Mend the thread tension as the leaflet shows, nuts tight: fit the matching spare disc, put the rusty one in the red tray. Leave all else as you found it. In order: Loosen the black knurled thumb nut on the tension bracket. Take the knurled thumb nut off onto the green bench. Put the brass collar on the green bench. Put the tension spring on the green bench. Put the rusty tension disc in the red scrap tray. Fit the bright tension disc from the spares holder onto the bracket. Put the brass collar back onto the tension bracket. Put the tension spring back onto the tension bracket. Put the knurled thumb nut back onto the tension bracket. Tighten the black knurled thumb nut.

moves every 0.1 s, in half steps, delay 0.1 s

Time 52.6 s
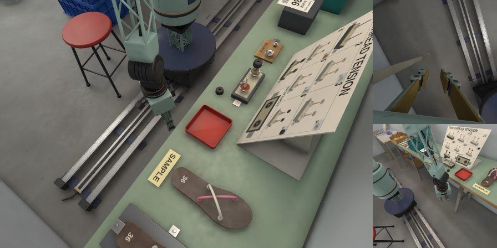C562 R466710363506600498460504592040e466513408

R496606477496534496500
R497606476496534496500
R497608476496534496500
R500608476496532496500
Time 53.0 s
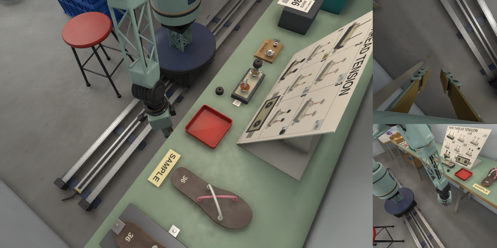C562 R465736358508600496487505599040e462540398

R501608475496534496500
R503606473496534496500
R503604473496534496500
R504606472496534496500
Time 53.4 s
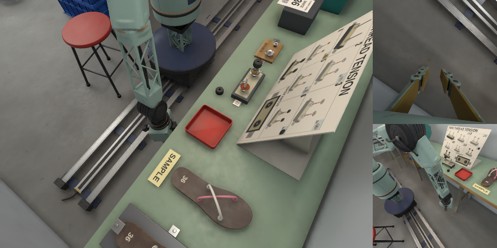C562 R465759354510599495512504599040e460562393

R506606471496534493500
R507606469496532493500
R507606469497532494500
R509606468497534494500
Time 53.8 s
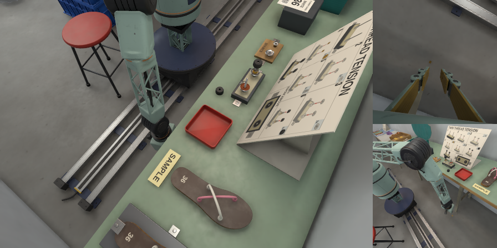C562 R466781349513599494536501593040e460586392

R510606469497534494500
R512606468496532496500
R514606468494524497500
R514606468494514497500
